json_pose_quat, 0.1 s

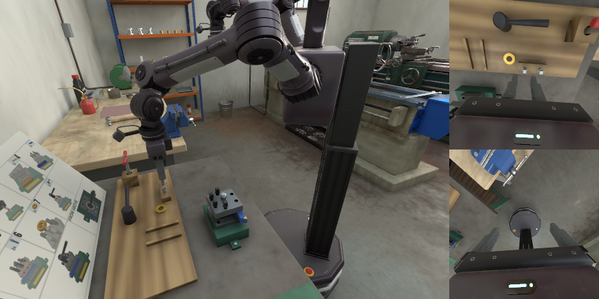R 444 -21 358, 0 0 -100, 0 -100 0, 110. L 442 506 111, -1 0 -100, 63 -77 -1, 27. Base. Camera 60 961 481, 31 -83 -47, -94 -34 -3
{"right": {"position": [0.444, -0.021, 0.358], "rotation": [0.001, 1.000, 0.000, -0.001], "gripper": 0.110}, "left": {"position": [0.442, 0.506, 0.111], "rotation": [0.002, -0.942, -0.336, 0.005], "gripper": 0.027}, "base": [0.000, 0.000, 0.000]}

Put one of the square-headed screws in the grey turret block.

{"right": {"position": [0.443, -0.019, 0.358], "rotation": [0.002, 1.000, 0.000, -0.001]}, "left": {"position": [0.444, 0.507, 0.094], "rotation": [0.003, -0.940, -0.340, 0.002]}}
